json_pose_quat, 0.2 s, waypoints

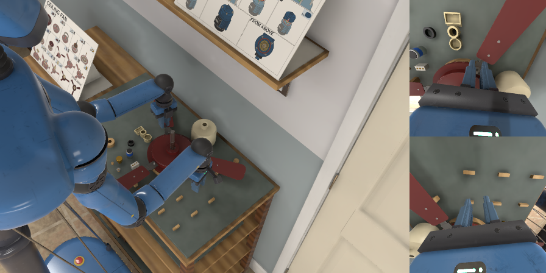R 510 -169 887, 0 -1 -100, -97 -25 0, 28. L 591 138 904, 0 1 -100, 99 -14 0, 15. Base. Camera -131 -797 2284, 45 44 -78, 75 -66 6
{"right": {"position": [0.510, -0.169, 0.887], "rotation": [0.003, 0.791, -0.612, 0.001], "gripper": 0.028}, "left": {"position": [0.591, 0.138, 0.904], "rotation": [0.002, -0.756, -0.655, -0.002], "gripper": 0.015}, "base": [0.000, 0.000, 0.000]}

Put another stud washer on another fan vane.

{"right": {"position": [0.509, -0.170, 0.886], "rotation": [0.000, 0.793, -0.610, -0.002]}, "left": {"position": [0.592, 0.119, 0.906], "rotation": [-0.002, -0.809, -0.587, -0.001], "gripper": 0.010}}
